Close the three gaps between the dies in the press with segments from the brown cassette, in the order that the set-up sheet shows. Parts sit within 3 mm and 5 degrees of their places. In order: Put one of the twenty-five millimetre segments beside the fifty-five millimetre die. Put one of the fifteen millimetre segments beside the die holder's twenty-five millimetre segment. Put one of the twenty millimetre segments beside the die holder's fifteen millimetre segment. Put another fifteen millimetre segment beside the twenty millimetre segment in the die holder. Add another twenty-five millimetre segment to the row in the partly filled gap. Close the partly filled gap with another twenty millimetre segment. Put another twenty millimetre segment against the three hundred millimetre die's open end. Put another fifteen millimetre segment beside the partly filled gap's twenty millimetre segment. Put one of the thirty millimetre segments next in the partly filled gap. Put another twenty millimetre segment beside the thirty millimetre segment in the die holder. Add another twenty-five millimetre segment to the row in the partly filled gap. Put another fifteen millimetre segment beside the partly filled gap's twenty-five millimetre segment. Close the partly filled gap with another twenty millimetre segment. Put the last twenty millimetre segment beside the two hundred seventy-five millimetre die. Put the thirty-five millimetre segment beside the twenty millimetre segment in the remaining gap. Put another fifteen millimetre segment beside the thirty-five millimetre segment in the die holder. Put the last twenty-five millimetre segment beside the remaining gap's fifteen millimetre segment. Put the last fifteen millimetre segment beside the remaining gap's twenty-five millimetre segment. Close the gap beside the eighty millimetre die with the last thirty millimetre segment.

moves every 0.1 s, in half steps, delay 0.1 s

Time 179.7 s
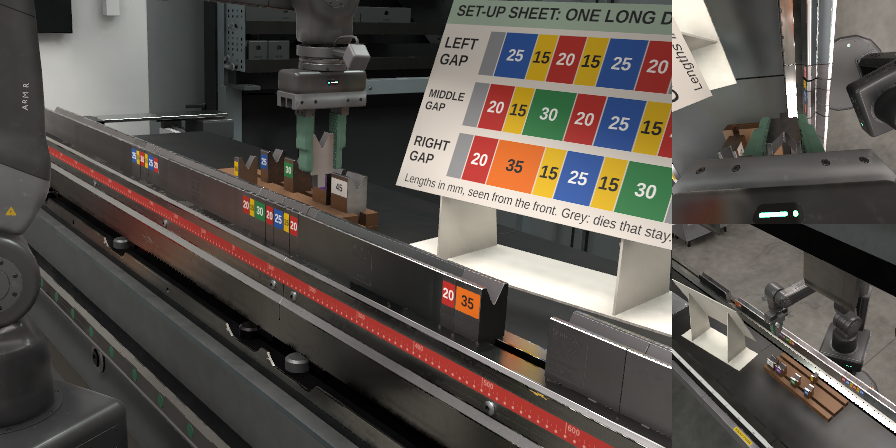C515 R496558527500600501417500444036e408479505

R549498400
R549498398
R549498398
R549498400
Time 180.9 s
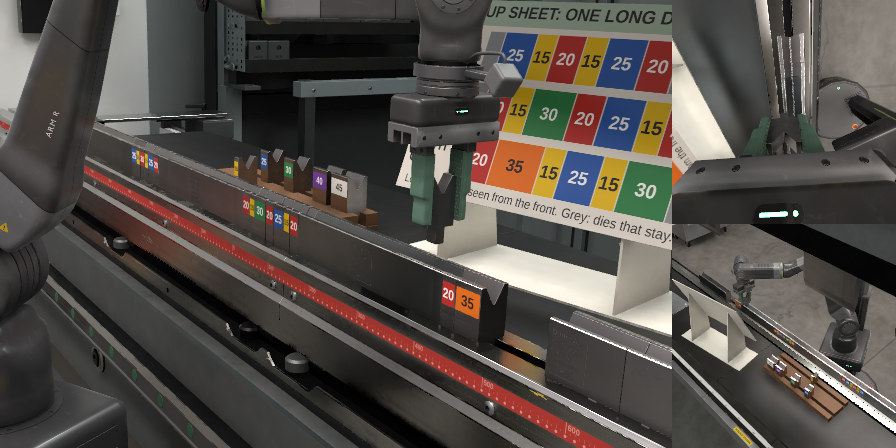C515 R528558462500600501417500444036e439488491

R544498407
R538498419
R532500436
R523508452
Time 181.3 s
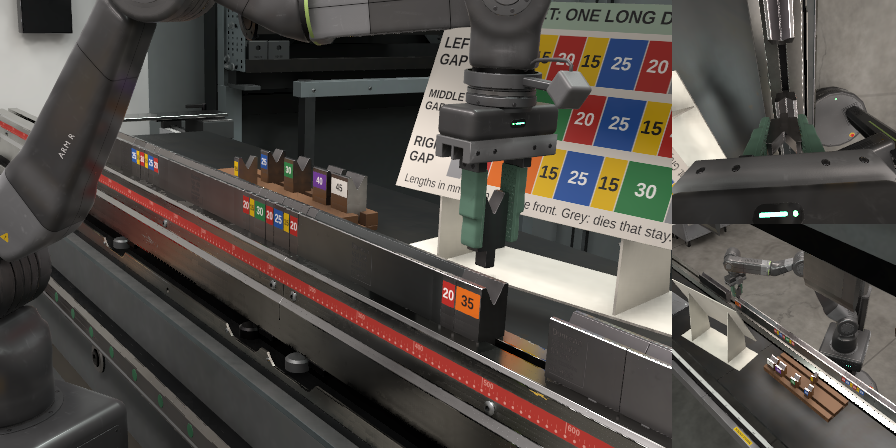C515 R538558441500600501417500444036e455499480

R514522469
R507540483
R503550492
R500552498
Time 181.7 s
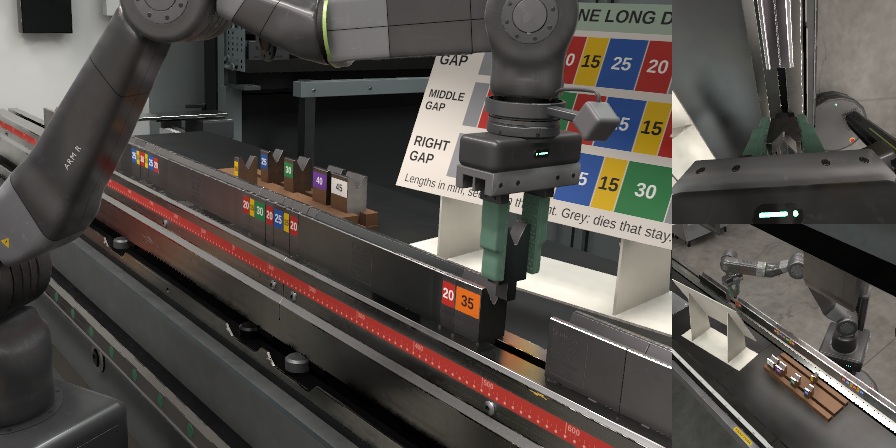C515 R541566436500600500417500444036e458502478

R498542502
R496530502
R496516502
R498504500
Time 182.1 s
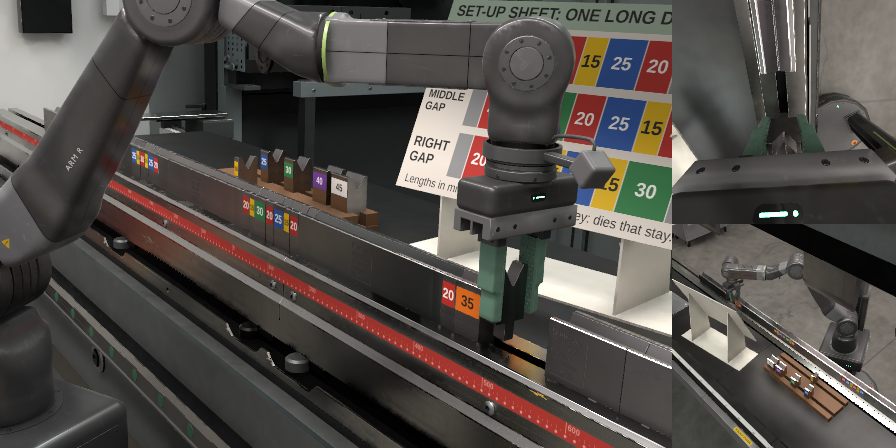C515 R541573436500600500417500444036e459502477

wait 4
R498498502
R498498504
hold
hold
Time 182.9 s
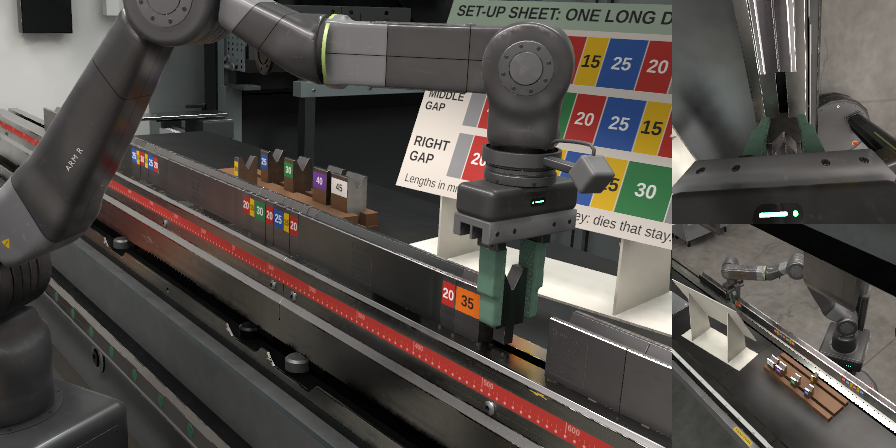C515 R541574436500600500417500444036e459502477

hold
R498500502
R496502504
R496506504
R496506504
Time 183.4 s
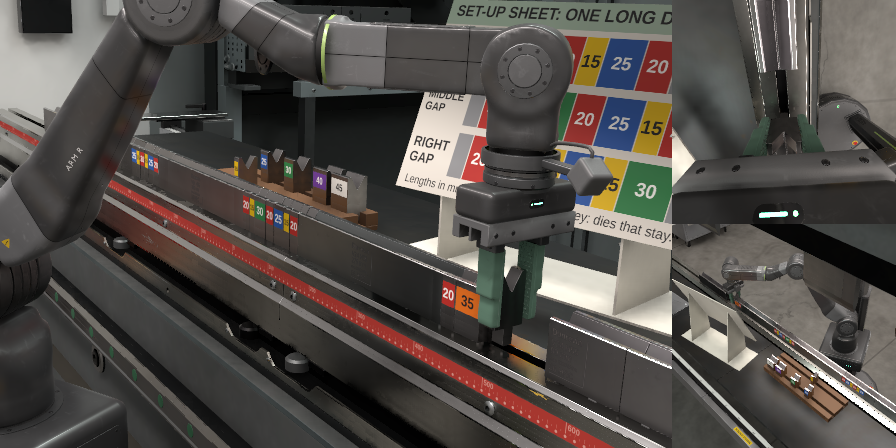C515 R540575436500600500417500444036e458502478

R496508504500498500500
R496508504
R496508504
R496508504
